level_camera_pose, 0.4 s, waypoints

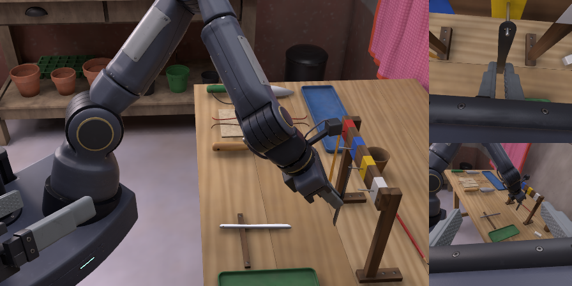R -177 346 354, 54 21 82, 82 -35 -45, 110. L 234 630 668, 64 77 4, 5 1 -100, 10. Camera 773, 0 60 80, 100 0 0
R456587339554521582582465455110 L559657417564577504505501400010

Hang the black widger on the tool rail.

L562658417564577504505501400000
